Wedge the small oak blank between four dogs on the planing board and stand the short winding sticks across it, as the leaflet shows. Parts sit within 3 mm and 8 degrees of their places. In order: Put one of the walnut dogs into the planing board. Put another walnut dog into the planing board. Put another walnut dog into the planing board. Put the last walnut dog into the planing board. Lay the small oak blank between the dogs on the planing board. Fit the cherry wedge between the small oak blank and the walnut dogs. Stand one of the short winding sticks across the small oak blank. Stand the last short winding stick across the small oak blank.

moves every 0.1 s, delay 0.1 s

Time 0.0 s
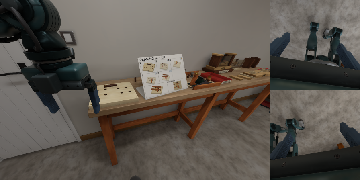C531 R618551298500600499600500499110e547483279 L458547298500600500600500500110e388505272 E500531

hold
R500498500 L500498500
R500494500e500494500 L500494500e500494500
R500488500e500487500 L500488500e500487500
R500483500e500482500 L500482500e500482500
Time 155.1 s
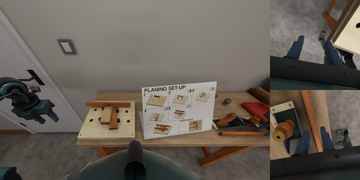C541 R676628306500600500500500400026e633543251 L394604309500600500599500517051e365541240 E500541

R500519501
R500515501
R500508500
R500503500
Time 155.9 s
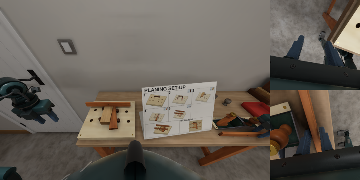C541 R676636307500600500500500400017e631547256 L394604309500600500598500517051e365541240 E500541

hold
hold
hold
R500486500
R500470500
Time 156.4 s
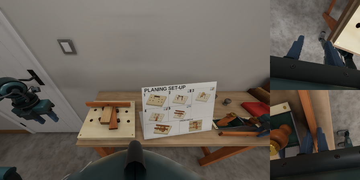C541 R676636307500600500500500400011e631547256 L394604309500600500598500517051e365541240 E500541

R498457500500500501500
R495451500
R485451500
R474456500
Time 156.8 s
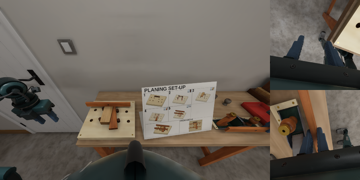C541 R675619307500600501500501400011e633542247 L394604309500600500598500517051e365541240 E500541

R463464501
R454472501
R450477502500499501500
R449479502
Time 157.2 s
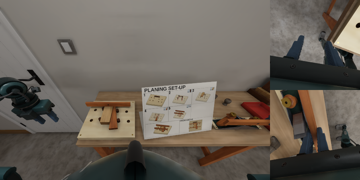C541 R660602307501600501500501400011e634542235 L394604309500600500598500517051e365541240 E500541

R448480502e499503494
R448480502499500502500e499503498
R447481502e499500503
R447481502e500498506
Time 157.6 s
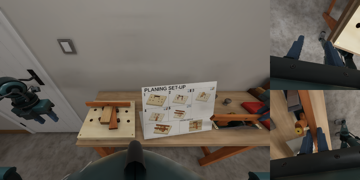C541 R638592308501600501500501400011e634543232 L394604309500600500598500517051e365541240 E500541

R448480502
R448480502
R447480501
R448480501
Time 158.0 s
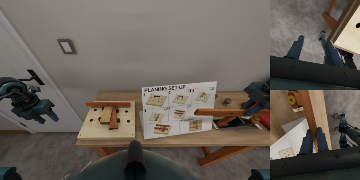C541 R615584308501600501500501400011e634541236 L394604309500600500598500517051e365541240 E500541

R448480502
R448480502
R448480502e494480530
R448480502499499501500
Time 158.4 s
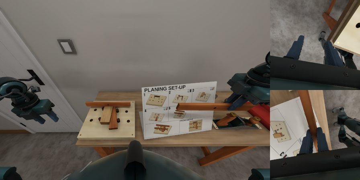C541 R593575308501600501500501400011e633536247 L394604309500600500598500517051e365541240 E500541

R448479501
R449480501
R449480502e480475536
R448481502e477473535
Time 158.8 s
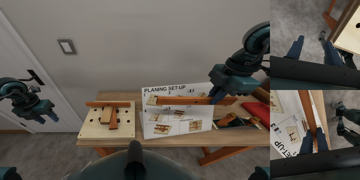C541 R570566309501600500501500400011e628526262 L394605309500600500598500517051e365541240 E500541

R447484503e473474535
R447487504500500501500e468476535
R446491505e464479534
R446496506e461482533
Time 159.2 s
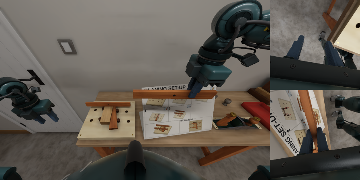C541 R547559310501600500501500400011e615514279 L394604309500600500598500517051e365541240 E500541

R446501507500499501500e459486531
R446505508e456490529
R447508509e455495527
R447510510e453497524
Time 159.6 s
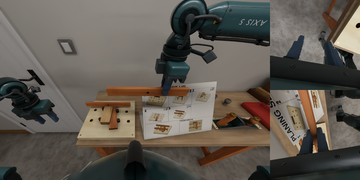C541 R524559313500600500501500400011e596508293 L394604309500600500598500517051e365541240 E500541

R448512510e452499521
R448514511e451503518
R450517511e452506515
R451521510e452510513
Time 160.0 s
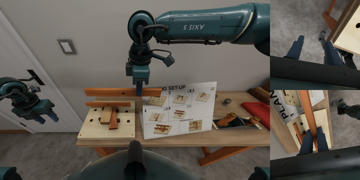C541 R500564317500600500501500400011e574507302 L394604309500600500598500517051e365541240 E500541

R454526510e455514511
R458533510e458519509
R465540509e464523507
R471545508e470525505
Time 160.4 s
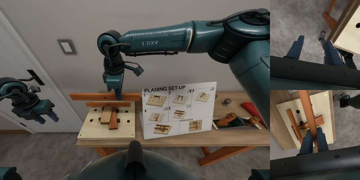C541 R480576320500600500502500400011e554513307 L394605309500600500598500517051e365541240 E500541

R479550506
R486553505
R493554504
R498552502
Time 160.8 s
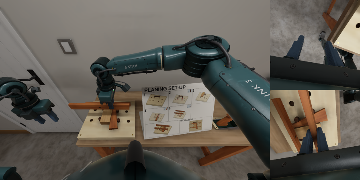C541 R469597322500600500502500400011e542525309 L394604309500600500599500517051e365541240 E500541

R500543501
R501531500500500500500
R501516500
hold
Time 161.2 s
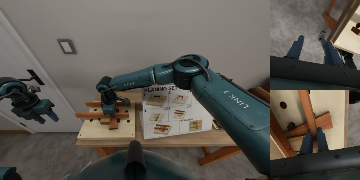C541 R469616323500600500502500400011e539536310 L394604309500600500598500517051e365541240 E500541

hold
R500499501
hold
R500500500
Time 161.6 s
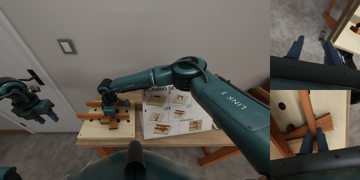C541 R469617323500600500502500400011e539536310 L394604309500600500598500517051e365541240 E500541

R501504500
R502508501
R501508502
R500506501
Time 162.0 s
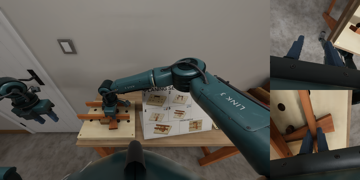C541 R469619323500600500502500400011e539537310 L394604309500600500598500517051e365541240 E500541

R500505500
R501504500
R500502500
R500501500
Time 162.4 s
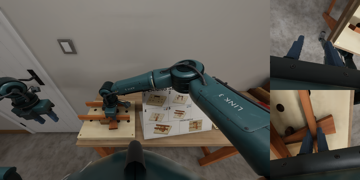C541 R469621323499600500502500400011e539539310 L394604309500600500598500517051e365541240 E500541

hold
hold
R500502500500500500519
hold
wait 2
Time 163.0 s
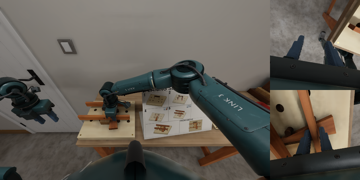C541 R469621323499600500502500400025e539539310 L394604309500600500598500517051e365541240 E500541

hold
hold
R500492500 L502494500500500500509
R500478500 L506483500
R502464499 L510471500
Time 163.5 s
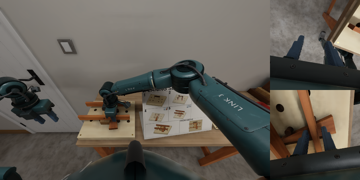C541 R469620323499600500502500400030e539538310 L395603309500600500599500517051e365541240 E500541

R506454497 L513462500
R515451495500500500530 L514457499
R526455492e530467498 L515457499
R533459489 L513462500499500500500
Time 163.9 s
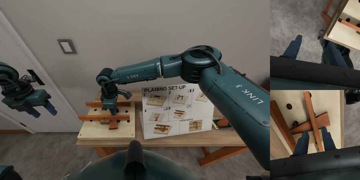C541 R473602322499600500502500400031e545527310 L400588309500600501599500517060e365538242 E500541

R536460488 L510470500
R538462488 L506481500
R539464488
R543468489
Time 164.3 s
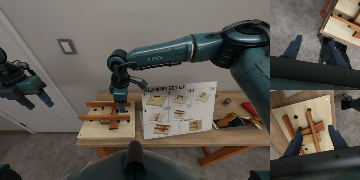C541 R488584317499600501502501400060e562515307 L404574309500600500599500517060e366534246 E500541

R547474490 L500501500
R551482491
R553490492e550498479
R554499494e549504477
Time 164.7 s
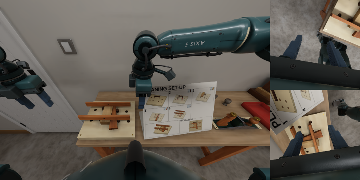C541 R508572313499600501502501400060e583510301 L404574309500600500599500517060e366534246 E500541

R555507496e548510475 L500500500
R555512498e546514472
R554514498500500499500
R554514498
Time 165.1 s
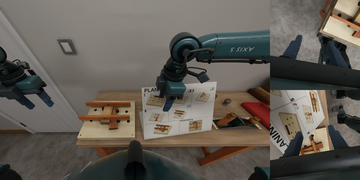C541 R532574311499600500502500400060e605514289 L405574309500600500599500517060e366534246 E500541

R554514497
R553514498
R551514498
R542512498
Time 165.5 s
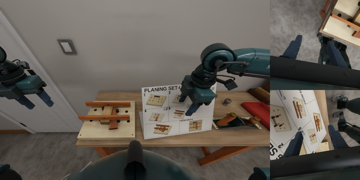C541 R555580310499600500502500400060e622523273 L404574309500600500599500517060e366534246 E500541

R529508498
R517505500
hold
hold
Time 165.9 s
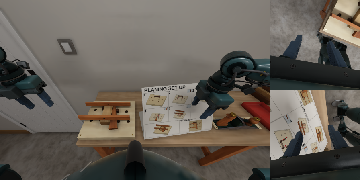C541 R569584309499600500502500400060e628530262 L404574309500600500598500517060e366534246 E500541

hold
hold
hold
hold
